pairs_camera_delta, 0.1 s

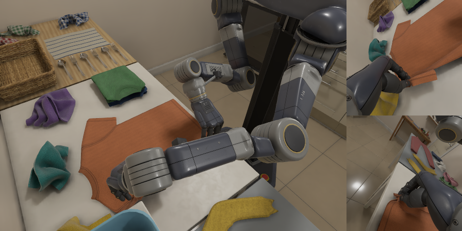R 133 69 768, 8 78 62, 52 50 -70, 0, tips 13 43 124, 22 51 126, 4 52 126, -13 47 122, -28 49 110. L -93 193 581, 8 75 65, 70 43 -57, 0, tips 15 -40 125, 22 -51 126, 8 -52 125, -12 -47 122, -27 -49 110. Base. Camera 1415, 0 -70 -71

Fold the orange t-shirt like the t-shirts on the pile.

R: position x=-4 y=-8 z=+2 rotation rx=-1.9 ry=+0.7 rz=-0.7 thumb thumb_x=+9 thumb_y=+43 thumb_z=-28 index index_x=-4 index_y=-28 index_z=-15 middle middle_x=+1 middle_y=-15 middle_z=-8 ring ring_x=+0 ring_y=+0 ring_z=+0 little little_x=+0 little_y=+1 little_z=+0 | L: position x=-15 y=-25 z=+6 rotation rx=-1.4 ry=+1.1 rz=-1.1 thumb thumb_x=+7 thumb_y=-45 thumb_z=-28 index index_x=-4 index_y=+28 index_z=-14 middle middle_x=-3 middle_y=+13 middle_z=-7 ring ring_x=+0 ring_y=+0 ring_z=+0 little little_x=+0 little_y=+0 little_z=+0
